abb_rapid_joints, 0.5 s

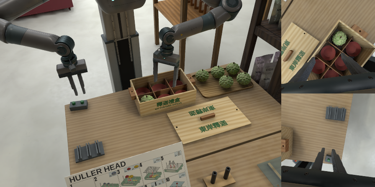R joints 69 72 -100 132 -116 73 -109, 386 -360 946, 0 1 -100, -10 -100 -1, 26. L joints 63 32 -102 123 50 -76 46, 428 82 879, 9 -11 -99, -77 -63 0, 100. Torso joints 867. Base. Camera 1349 -341 1692, -72 22 -66, 35 93 -8
T_ROB_R: MoveAbsJ [68.8,71.8,-99.8,132.3,-116.0,72.7,-109.3], vmax, fine, tool0;
T_ROB_R: g_MoveTo 26.3;
T_ROB_L: MoveAbsJ [62.6,32.5,-101.5,122.8,49.7,-76.0,45.7], vmax, fine, tool0;
T_ROB_L: g_MoveTo 100.1;
Set_torso [867.2];
Set_base [0.0,0.0,0.0];

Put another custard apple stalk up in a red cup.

T_ROB_R: MoveAbsJ [68.7,71.8,-99.9,132.1,-116.0,72.6,-109.4], vmax, fine, tool0;
T_ROB_L: MoveAbsJ [63.8,51.4,-104.2,123.3,51.1,-64.8,30.7], vmax, fine, tool0;
Set_torso [868.0];
